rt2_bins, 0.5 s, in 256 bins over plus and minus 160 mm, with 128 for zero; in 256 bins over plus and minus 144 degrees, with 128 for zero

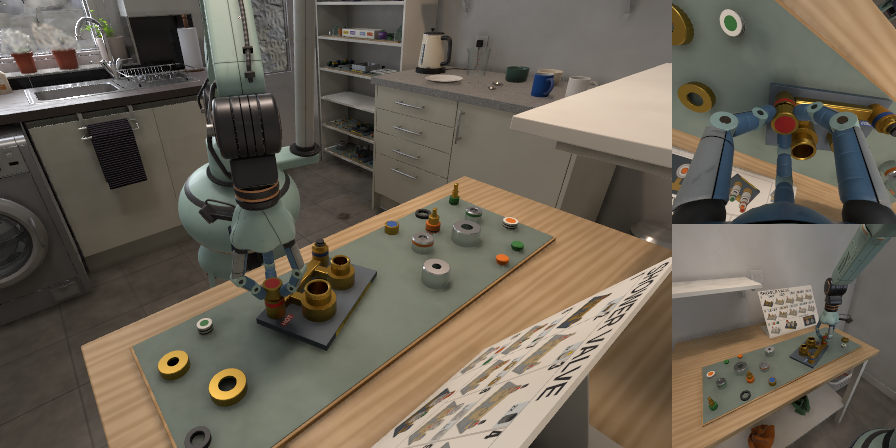R 438 -84 83, 0 1 -100, -23 97 1, 25, tips 0 -19 146, 18 11 145, -18 11 146. Base. Camera 901 -203 469, -77 39 -51, 46 89 -2

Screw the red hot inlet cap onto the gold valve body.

0 127 128 128 128 128 75 237 128 128 128 128 128 128 128 128 128 128 128 128
